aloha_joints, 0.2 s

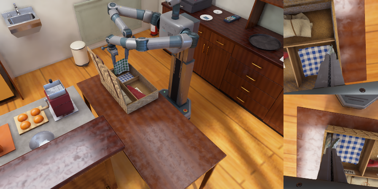R joints 106 47 -115 138 81 -74 90, 452 -217 193, 11 0 -99, 0 100 0, 2. L joints 97 -15 -106 63 -75 78 75, 590 -215 191, -2 0 -100, 0 -100 0, 2. Torso joints 801. Base. Camera 1285 1264 1403, -39 -58 -71, -82 57 -1
[1.691, -0.258, -1.844, 1.100, -1.312, 1.355, 1.316, 0.02, 1.851, 0.828, -2.004, 2.401, 1.410, -1.284, 1.569, 0.01, 0.801, 0.000, 0.000, 0.000]

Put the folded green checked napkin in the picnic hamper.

[1.663, -0.276, -1.859, 1.076, -1.328, 1.337, 1.314, 0.02, 1.814, 0.838, -2.022, 2.397, 1.358, -1.273, 1.569, 0.02, 0.801, 0.000, 0.000, 0.000]
